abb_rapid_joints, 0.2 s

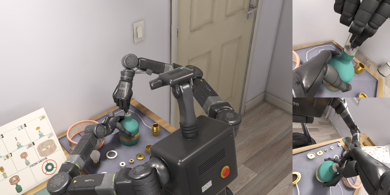R joints 110 22 -73 77 124 -91 -57, 500 -21 952, 0 0 -100, -49 87 0, 0, tips 14 37 124, 16 56 125, 7 44 70, -10 40 62, -21 39 56. L joints 81 40 -73 105 99 -36 38, 494 -31 835, -41 -71 -57, -86 50 -1, 96, tips 16 9 122, 21 -105 124, 4 -99 126, -12 -99 122, -28 -99 105. Torso joints 139. Base. Camera -534 694 1910, 63 -51 -58, -65 -76 -3
T_ROB_R: MoveAbsJ [109.8,22.1,-72.9,77.0,123.8,-91.3,-57.0], vmax, fine, tool0;
T_ROB_R: g_MoveTo 0.0;
T_ROB_R: Set_thumb [13.9,37.2,124.5];
T_ROB_R: Set_index [16.5,55.9,124.9];
T_ROB_R: Set_middle [6.7,43.9,70.3];
T_ROB_R: Set_ring [-9.7,39.7,62.0];
T_ROB_R: Set_little [-20.6,39.0,55.6];
T_ROB_L: MoveAbsJ [80.9,40.3,-73.0,104.5,99.3,-36.3,38.0], vmax, fine, tool0;
T_ROB_L: g_MoveTo 96.0;
T_ROB_L: Set_thumb [15.7,9.4,122.4];
T_ROB_L: Set_index [21.1,-105.1,123.5];
T_ROB_L: Set_middle [4.1,-98.7,125.7];
T_ROB_L: Set_ring [-12.2,-99.5,121.8];
T_ROB_L: Set_little [-27.6,-99.2,105.1];
Set_torso [139.3];
Set_base [0.0,0.0,0.0];

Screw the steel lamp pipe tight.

T_ROB_R: MoveAbsJ [112.8,30.4,-76.4,91.0,115.6,-75.1,-27.8], vmax, fine, tool0;
T_ROB_R: Set_thumb [16.4,52.4,119.5];
T_ROB_R: Set_index [18.1,43.6,120.6];
T_ROB_R: Set_middle [6.7,43.9,67.3];
T_ROB_R: Set_ring [-9.7,39.7,59.0];
T_ROB_R: Set_little [-20.0,38.9,54.3];
T_ROB_L: MoveAbsJ [81.2,40.3,-73.1,104.6,99.3,-36.6,38.3], vmax, fine, tool0;
T_ROB_L: g_MoveTo 81.4;
T_ROB_L: Set_thumb [14.9,7.2,122.8];
T_ROB_L: Set_index [20.0,-101.9,124.5];
T_ROB_L: Set_middle [4.1,-92.9,125.4];
T_ROB_L: Set_ring [-11.9,-96.8,122.1];
T_ROB_L: Set_little [-27.4,-99.3,105.2];
Set_torso [138.4];
